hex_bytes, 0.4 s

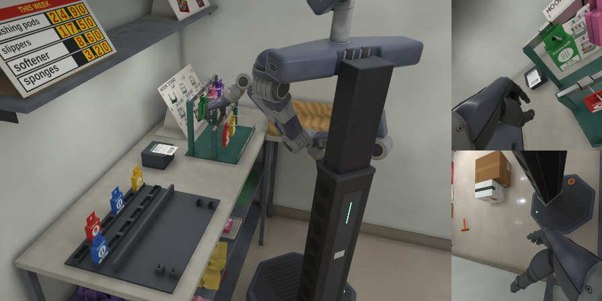R 539 965 1427, 87 43 25, -20 76 -62, 96, tips 15 -12 123, 21 106 124, 4 106 125, -13 107 122, -28 104 102. L -43 715 1437, -10 99 -5, 98 9 -19, 7, tips 15 -32 124, 16 -62 125, 7 -44 74, -10 -40 66, -21 -39 60. Base. Camera 944, 1 51 86, 100 -1 0

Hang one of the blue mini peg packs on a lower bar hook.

8008008008008008000008008008008008008008008008008008008008008008003EA5958BD83E74A819EEC800800800800800800800800800800800800800800800800800800
